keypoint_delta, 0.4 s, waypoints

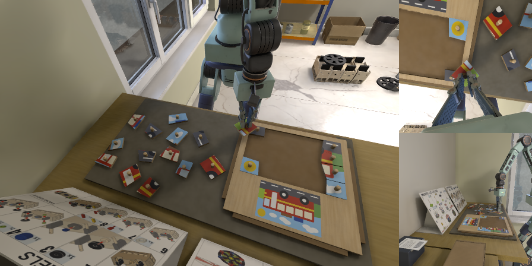R 123 484 422, 0 100 -1, -100 0 -9, 11. Base. Camera 576, -6 78 62, 100 7 0

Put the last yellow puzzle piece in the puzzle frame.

R518500479488500505512500496
